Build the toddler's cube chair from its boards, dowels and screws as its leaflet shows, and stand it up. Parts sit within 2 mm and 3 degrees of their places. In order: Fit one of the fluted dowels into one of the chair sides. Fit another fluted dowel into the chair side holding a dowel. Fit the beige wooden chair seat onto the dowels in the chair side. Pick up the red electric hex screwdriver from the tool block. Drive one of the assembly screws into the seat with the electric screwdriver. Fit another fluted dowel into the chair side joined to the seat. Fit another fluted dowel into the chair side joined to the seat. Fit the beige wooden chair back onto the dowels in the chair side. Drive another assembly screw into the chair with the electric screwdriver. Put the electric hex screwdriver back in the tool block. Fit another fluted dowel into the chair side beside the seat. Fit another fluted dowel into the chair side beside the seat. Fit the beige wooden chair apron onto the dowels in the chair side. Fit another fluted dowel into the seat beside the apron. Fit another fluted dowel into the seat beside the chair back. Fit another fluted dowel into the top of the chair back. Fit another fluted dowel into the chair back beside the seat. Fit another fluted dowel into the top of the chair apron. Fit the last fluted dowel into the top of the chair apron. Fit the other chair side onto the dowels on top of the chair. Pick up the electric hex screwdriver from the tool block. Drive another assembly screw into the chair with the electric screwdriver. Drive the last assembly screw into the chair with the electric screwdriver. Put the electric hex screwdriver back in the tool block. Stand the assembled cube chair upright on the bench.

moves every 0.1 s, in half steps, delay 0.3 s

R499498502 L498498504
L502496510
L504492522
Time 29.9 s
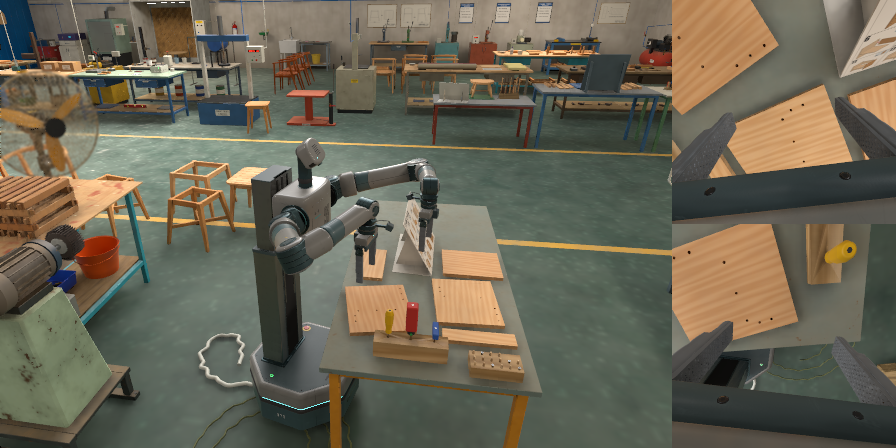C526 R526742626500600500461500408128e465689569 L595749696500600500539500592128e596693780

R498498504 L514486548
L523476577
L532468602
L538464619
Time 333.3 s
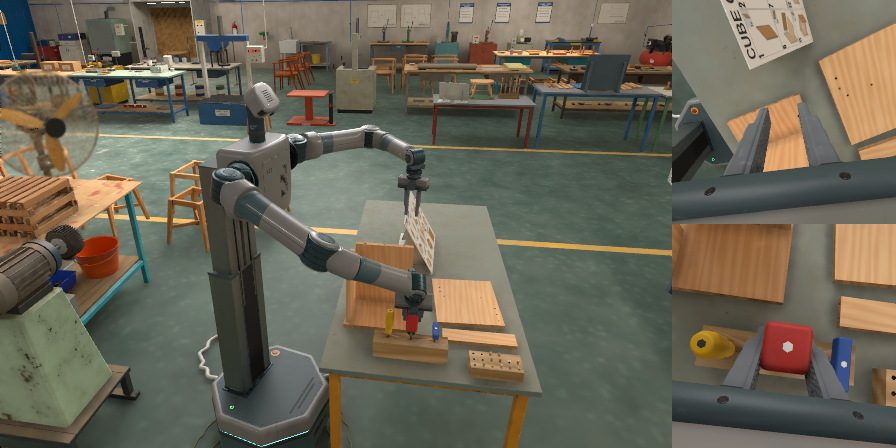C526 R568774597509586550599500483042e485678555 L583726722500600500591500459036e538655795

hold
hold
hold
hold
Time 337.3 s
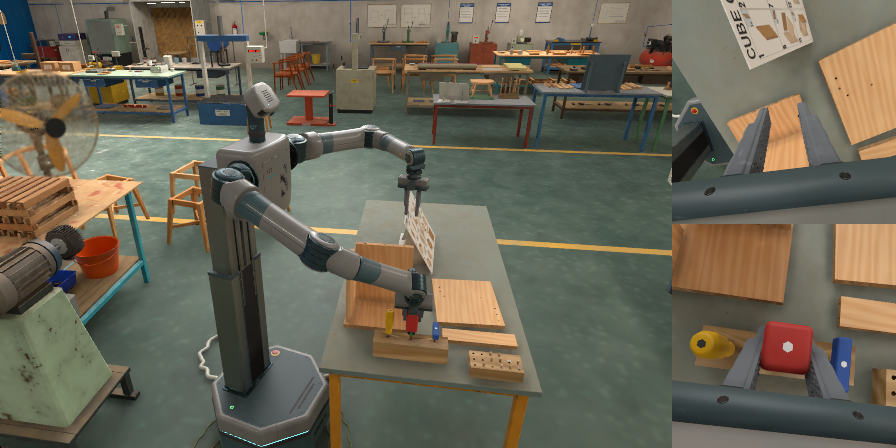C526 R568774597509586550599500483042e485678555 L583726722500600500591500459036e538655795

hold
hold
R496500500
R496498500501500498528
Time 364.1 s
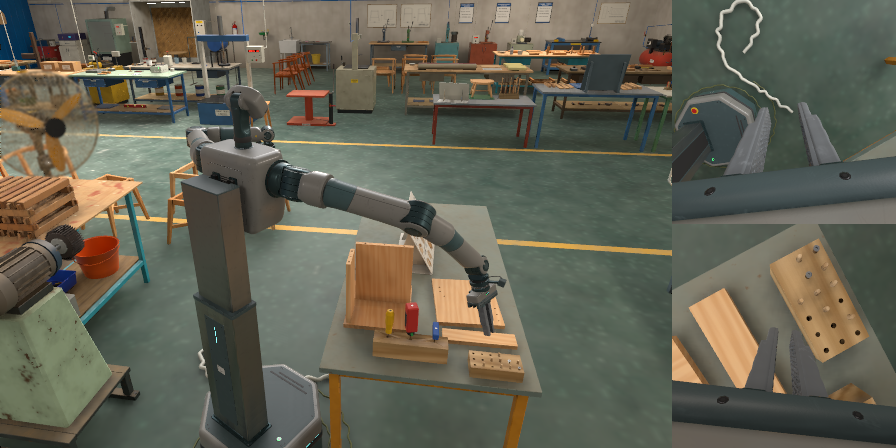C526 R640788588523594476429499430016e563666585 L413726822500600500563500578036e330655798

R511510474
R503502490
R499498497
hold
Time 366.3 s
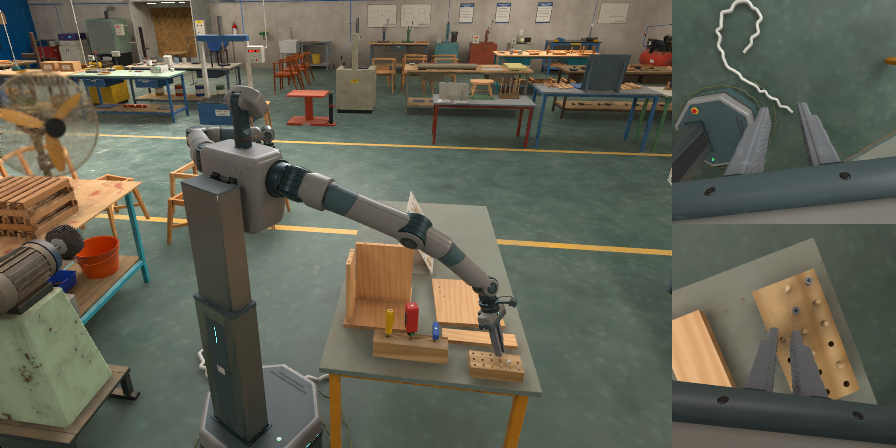C526 R646797575526594479437500423016e562680589 L413726822500600500563500578036e331655798

R497498501500500500484
hold
R497498501
hold
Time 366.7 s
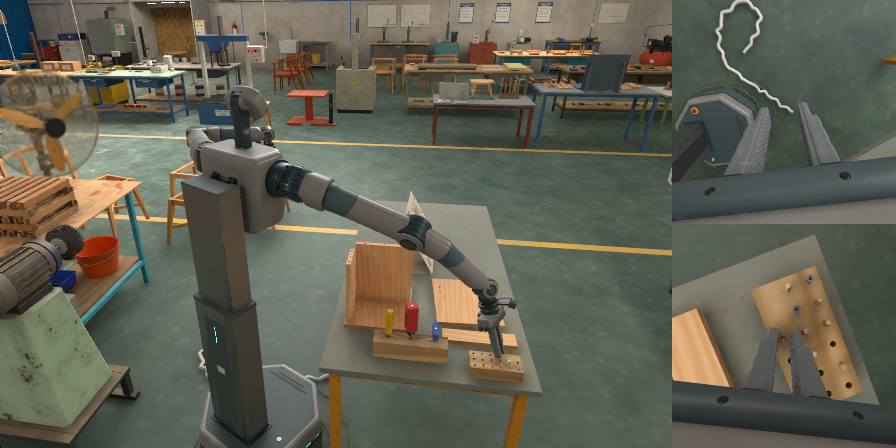C526 R645799575526594479437500423016e562681590 L413726822500600500563500578036e331655798

R498490499
R498478499
R498454499
R496426498
R493400505500502500500
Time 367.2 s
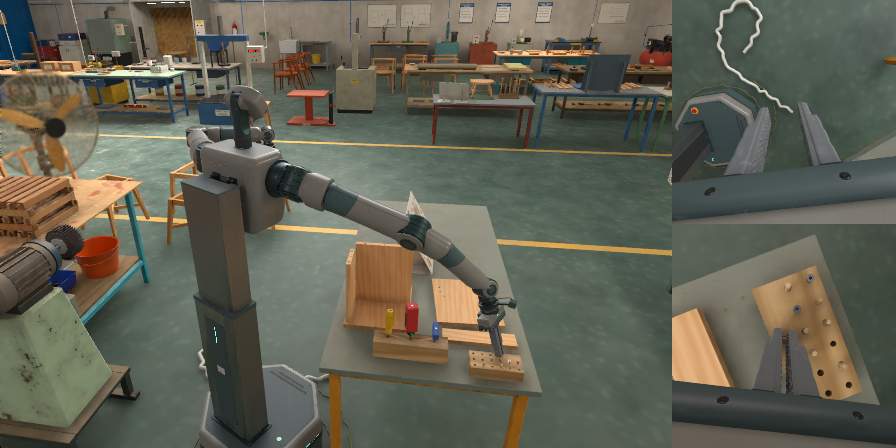C526 R646798575526594479437500423006e562681590 L413726822500600500563500578036e331655798

R486384518500506500500
R472396542500512500500
R455422574500518500500
R440448598500524500500
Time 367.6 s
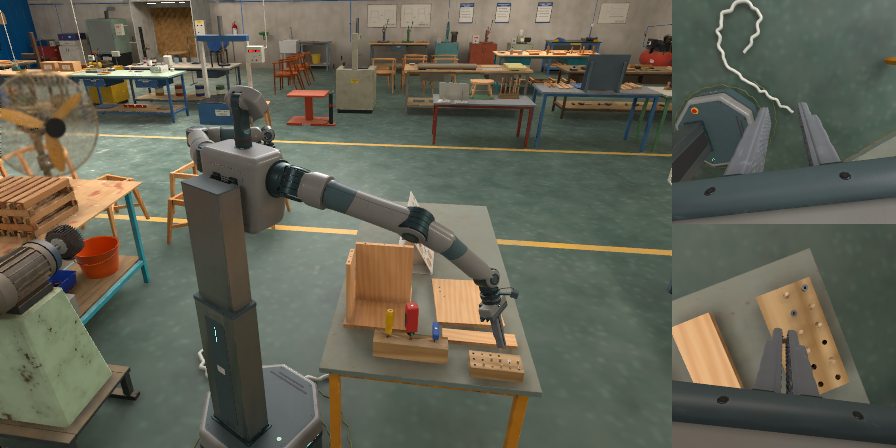C526 R645786576526594478436500423006e562671584 L413726822500600500563500578036e331655798

R435464613500528500500
R431468615500530500500
R430470617500528500500
R430470617499528502500
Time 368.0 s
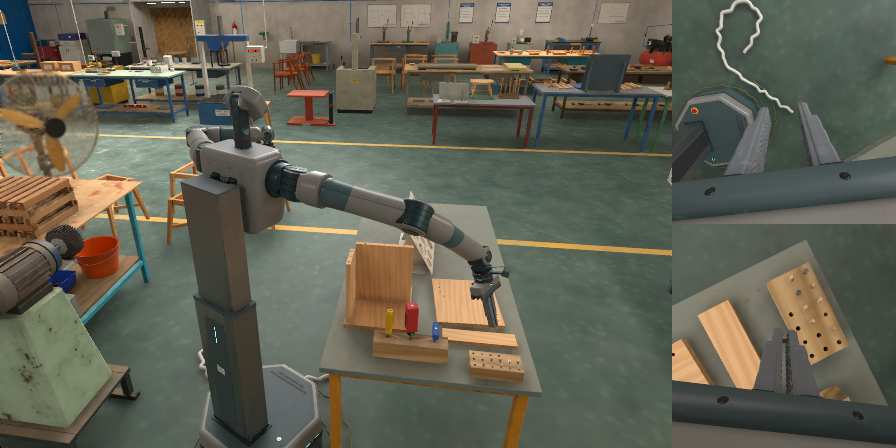C526 R638773588524594476428500430006e560660575 L412726822500600500563500578036e331655798

R431470615501528503500e522496545
R431472615501530503500e524496553
R431472615500530500500e524496558
R431470615500528500500e527498566
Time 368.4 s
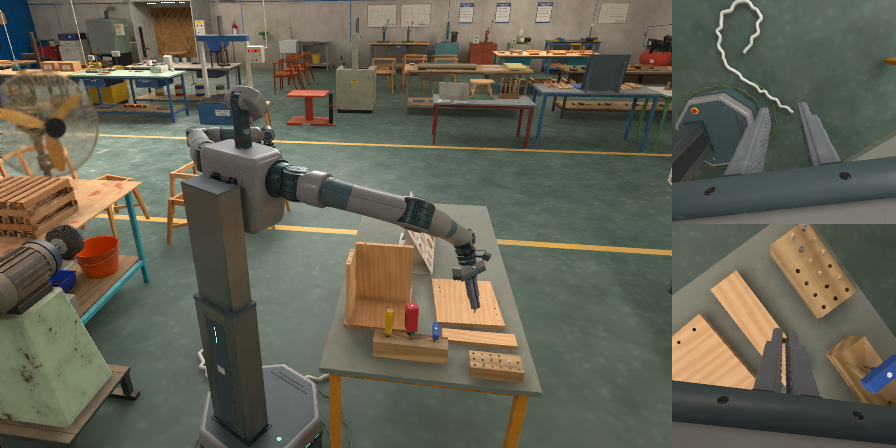C526 R627768608520594472418501443006e561658577 L413726822500600500563500578036e331655798

R431470615500528500500
R429470614499528502500
R429470616499530502500
R430470617501530503500
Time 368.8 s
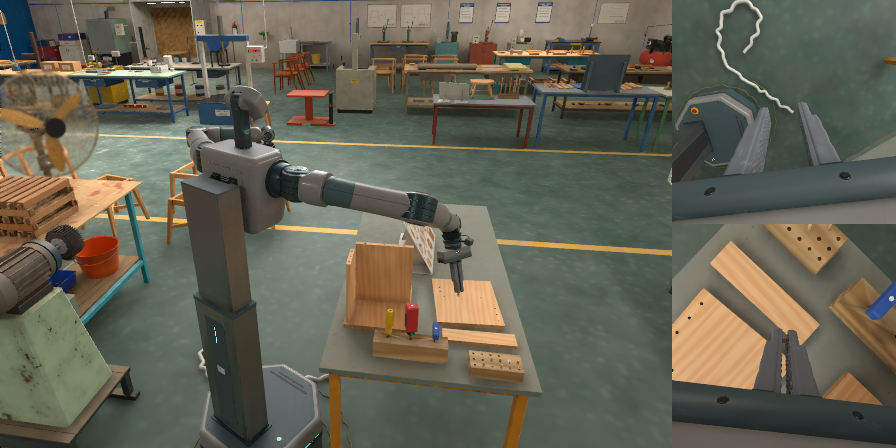C526 R616764628515594469409501458006e564658585 L413726823500600500563500578036e331655798

R430472617502528501500
R431472615500528500500
R431472615500528500500e516496596
R431470615500528500500
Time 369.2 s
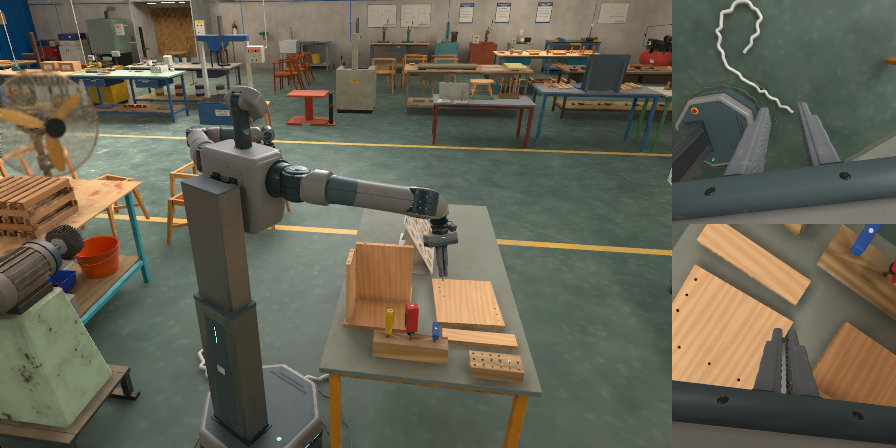C526 R604759648509594467403500475006e568658598 L412726823500600500563500578036e330655798

R431470615500528500500
R431470615500528500500
R431472615502530501500
R432484609502528501500
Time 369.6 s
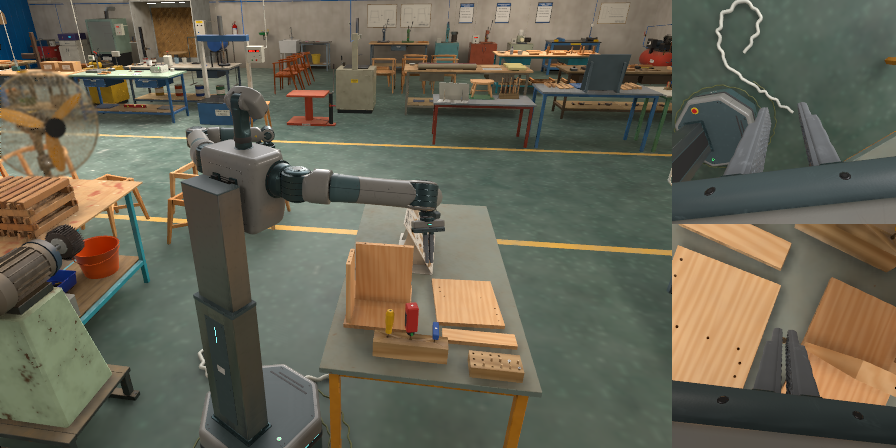C526 R593754668503594466400501491006e571657613 L412726823500600500563500578036e330656798

R431506597502528501500
R442544564499522502500e490528576
R460582520e490544545
R478610482e492552516
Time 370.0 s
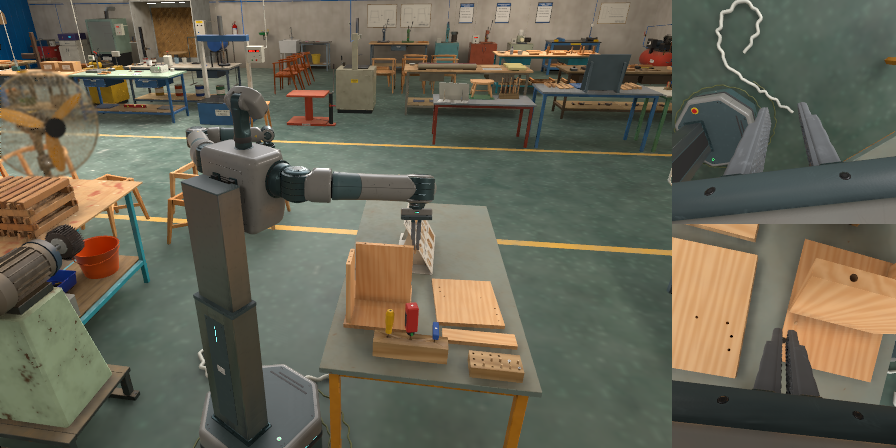C526 R582750688497594466400500508006e572658629 L412726823500600500563500578036e330656798

R488624458503502499500
R492628455
R494630459
R495626470
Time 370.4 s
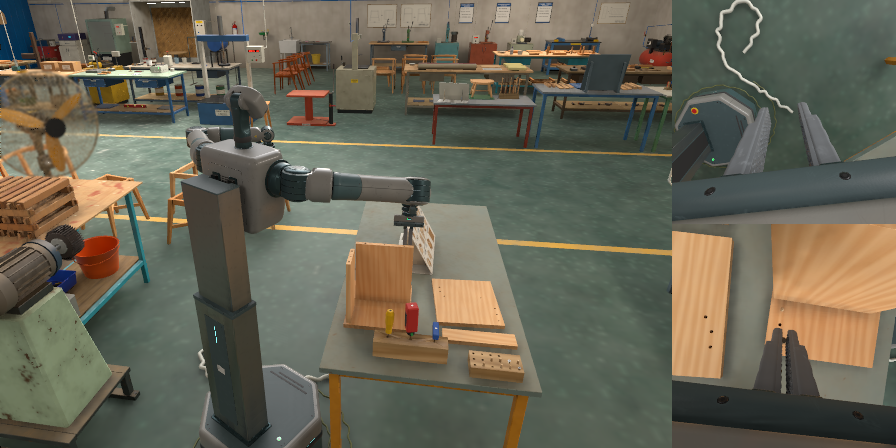C526 R575765692494594465401500516006e570664638 L412726823500600500563500578036e330655798

R497620485
R497600494
R499574497
R499544497
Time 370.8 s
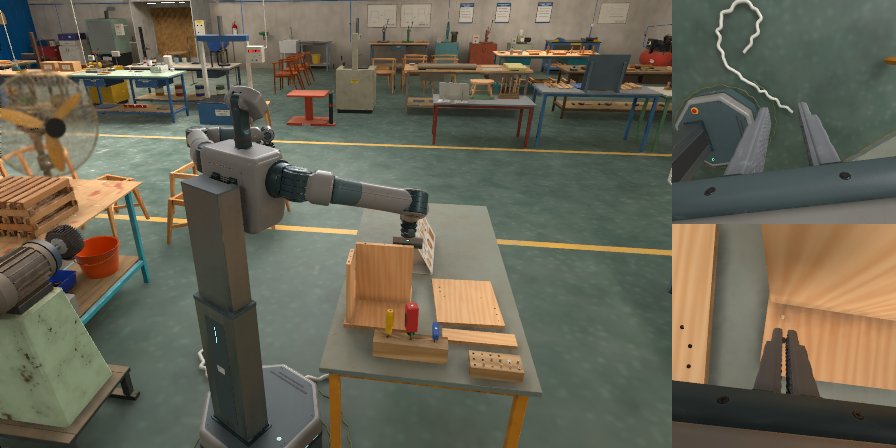C526 R574787686494594466401499517006e568675637 L412726822500600500563500578036e330655798

R499520497
hold
hold
hold
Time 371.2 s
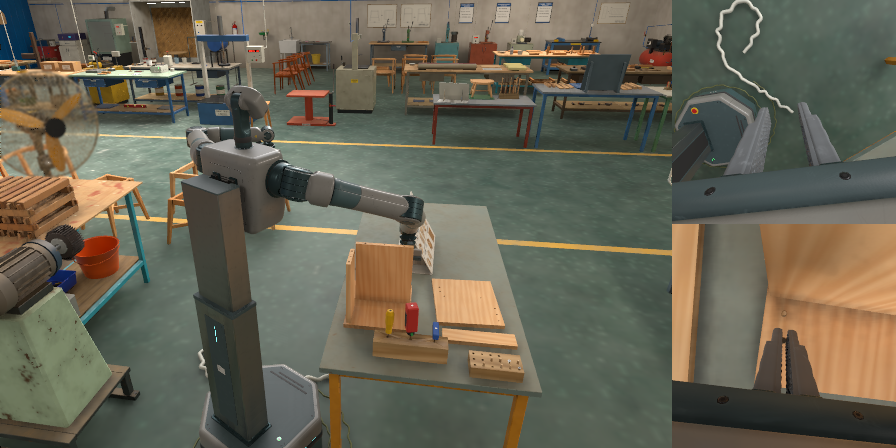C526 R574799686494594466401500517006e566684641 L412726823500600500563500578036e330655798

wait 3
R501500498
hold
hold
R499498497
hold
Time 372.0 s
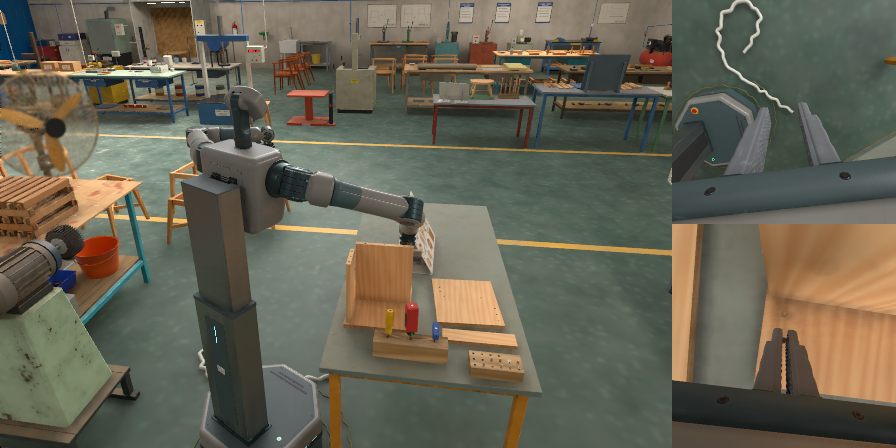C526 R574800685494594467401500517006e565684641 L412726823500600500563500578036e330655798

hold
R502502496
R505506496
R504508497
R503508499
R501508498498500499500
R499510497
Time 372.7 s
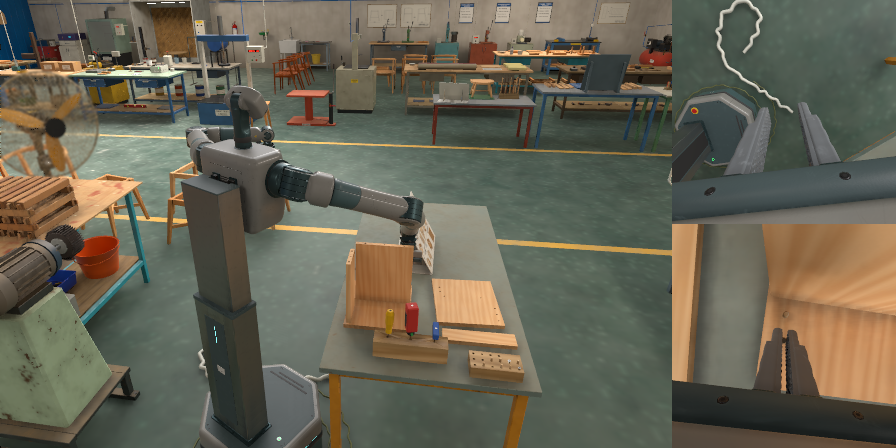C526 R574801685494594467401500517006e565685641 L412726823500600500563500578036e330655798

R499510497
R499510497
R500508496
hold
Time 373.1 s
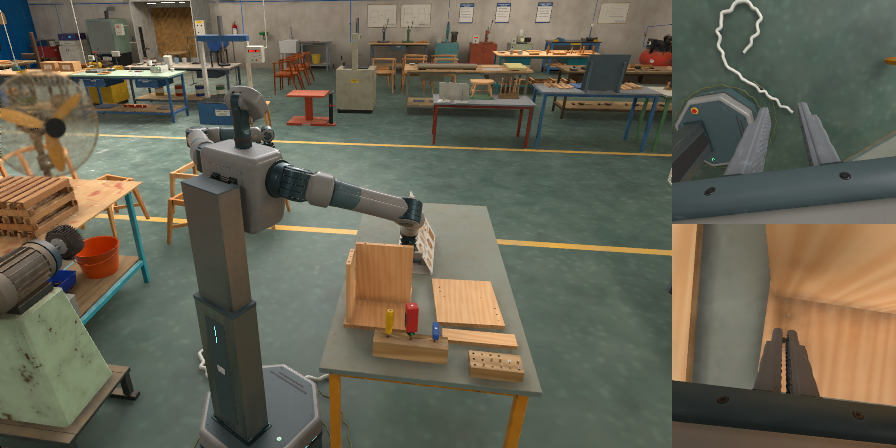C526 R575802685494594466401500517006e565686642 L412726823500600500563500578036e330655798

R500506496
hold
hold
R500512496
R500520496
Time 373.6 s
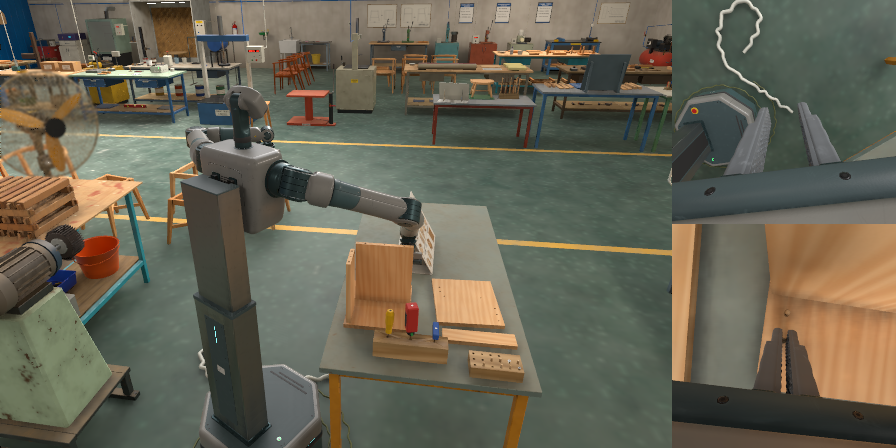C526 R575803685494594466401500517006e564687643 L412726823500600500563500578036e330656798

R500528496
R500530496
hold
hold
R500510496
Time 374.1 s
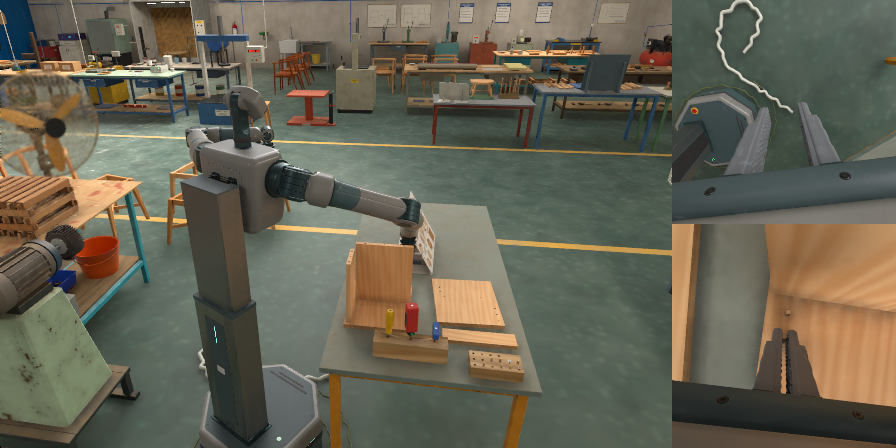C526 R575804685494594466401500517006e564688644 L412726823500600500563500578036e330655798

R500502496502500501510
R500500496
R500492496
R497480496
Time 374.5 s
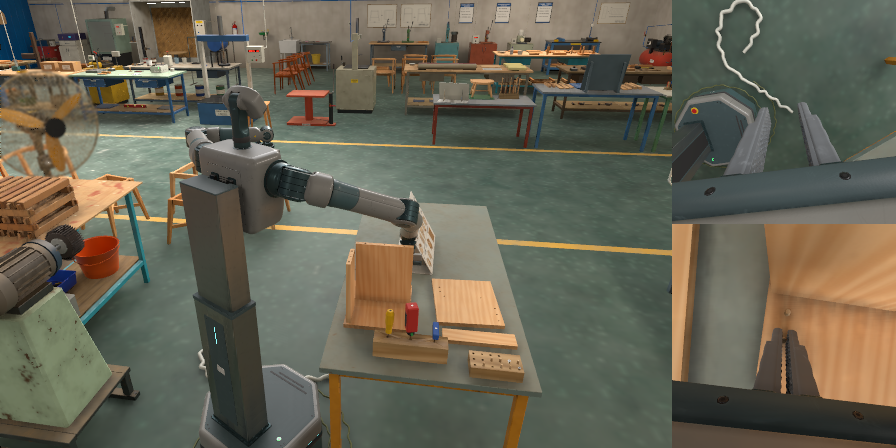C526 R575805685494594465401500517006e563688644 L412726823501600500563500578036e331656798

R496468498e507480499
R498444499e514462491
R500420500
R501396498
